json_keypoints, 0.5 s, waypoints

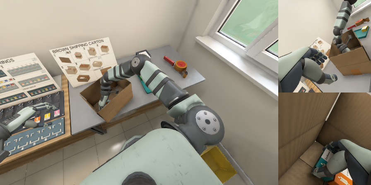R 434 12 35, -34 -12 -93, -31 95 -1, 57, tips 13 5 105, 18 75 106, 3 75 105, -11 75 102. L 415 216 270, 6 -41 -91, -70 63 -34, 48, tips 12 -9 105, 17 -69 105, 4 -69 105, -10 -71 102. Base. Head -32 58. Camera 112 -34 662, 44 -28 -85, -54 -84 0
{"right": {"points": [474.9, 26.3, 147.1, 445.4, -24.4, 35.6, 421.7, 48.8, 35.1], "thumb": [12.9, 5.4, 104.7], "index": [17.6, 74.6, 105.7], "middle": [3.2, 75.2, 105.2], "ring": [-10.6, 75.5, 102.4]}, "left": {"points": [406.8, 265.3, 379.0, 390.8, 237.5, 258.5, 438.3, 194.3, 281.4], "thumb": [12.1, -8.6, 104.7], "index": [17.5, -69.5, 105.2], "middle": [3.6, -69.3, 105.1], "ring": [-10.2, -70.6, 101.7]}, "base": [0.0, 0.0, 0.000], "head": [-0.566, 1.020]}

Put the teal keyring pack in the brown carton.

{"right": {"points": [474.2, 26.3, 142.1, 445.5, -26.7, 30.6, 420.4, 50.9, 30.0], "thumb": [13.0, 2.3, 104.5], "index": [17.9, 76.5, 105.6], "middle": [3.2, 77.6, 104.8], "ring": [-10.5, 78.0, 102.7]}, "left": {"points": [406.7, 265.2, 379.1, 390.6, 237.6, 258.5, 438.3, 194.1, 281.5], "thumb": [12.2, -8.4, 104.7], "index": [17.5, -69.6, 105.2], "middle": [3.6, -69.5, 105.1], "ring": [-10.2, -71.1, 101.7]}, "base": [0.1, 0.0, 0.000]}
